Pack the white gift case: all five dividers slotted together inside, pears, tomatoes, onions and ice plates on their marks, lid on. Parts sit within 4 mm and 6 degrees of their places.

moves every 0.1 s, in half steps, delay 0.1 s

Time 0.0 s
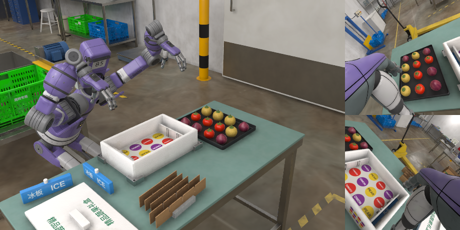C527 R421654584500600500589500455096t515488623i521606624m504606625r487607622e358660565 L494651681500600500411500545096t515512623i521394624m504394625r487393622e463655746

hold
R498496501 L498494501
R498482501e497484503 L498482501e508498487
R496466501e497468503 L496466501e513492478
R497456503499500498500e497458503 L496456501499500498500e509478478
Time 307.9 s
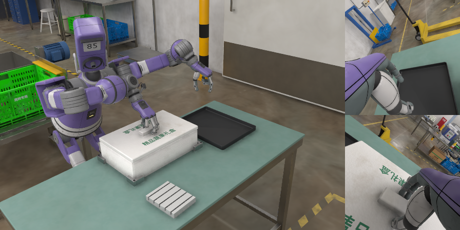C527 R467692594500600501569500428052t515512624i524581625m506578625r490542561e401636553 L532667644499600500405499530031t515485624i515421625m506457574r490460566e497649720

Rt500503501m500502501r500499504
R500500500t500503500i500501500
R500498500t500503500i500501500
R500496500t501508499i500496500m500497499r500500499
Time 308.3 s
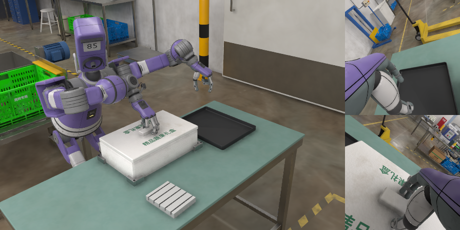C527 R467692594500600501569500428054t515514624i524585625m506580625r490540566e401636553 L532667644499600500405499530031t515485624i515421625m506457574r490460566e497649720

R500486500t501514499i500492500m500493499r500500497
R500476500t501514498i500491500m500492499
R500466500t499493500i500499500m500503500r500500502
R499458498t499488501i500502500m500506501
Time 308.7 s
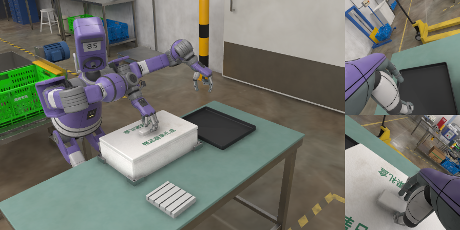C527 R467688594500600501569500428034t516527623i524577625m506573624r490540563e401634554 L532667644499600500405499530031t515485624i515421625m506457574r490460566e497649720

R500460489e485478499
R499466479e479480495
R499460467t500499500e471484489
R499450456e466484487
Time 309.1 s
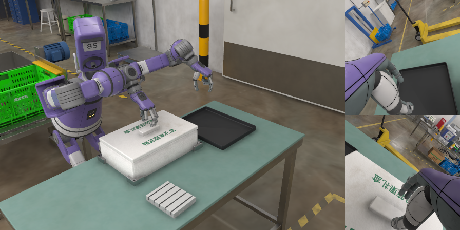C527 R467680591500600501569500428050t515514624i524579625m506579625r490540566e398630553 L532667644499600500405499530031t515485624i515421625m506457574r490460566e497649720

R499448456
R498454460
R497466469
R499476479499500498500
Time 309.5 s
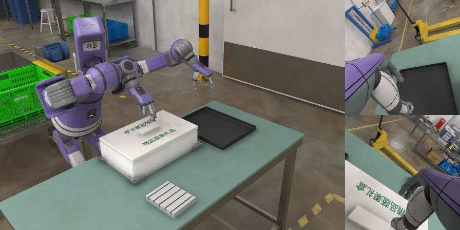C527 R466669582500600501569501428050t515514624i524579625m506579625r490540566e391627551 L532667644499600500405499530031t515485624i515421625m506457574r490460566e497649720

R500486489
hold
hold
hold
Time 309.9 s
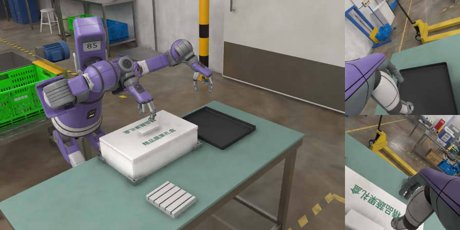C527 R466667580501600501569500428050t515514624i524579625m506579625r490540566e389626550 L532667644499600500405499530031t515485624i515421625m506457574r490460566e497649720

hold
hold
hold
hold
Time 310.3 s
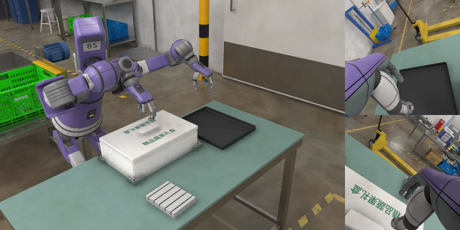C527 R466667580501600501569500428050t515514624i524579625m506579625r490540566e389626550 L532667644499600500405499530031t515485624i515421625m506457574r490460566e497649720

hold
hold
hold
hold
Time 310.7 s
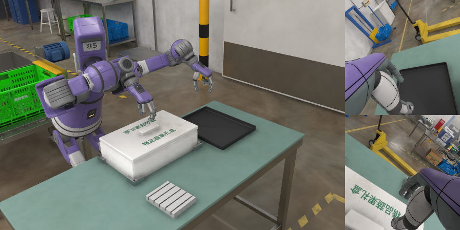C527 R466667580501600501569500428050t515514624i524579625m506579625r490540566e389626550 L532667644499600500405499530031t515485624i515421625m506457574r490460566e497649720

done
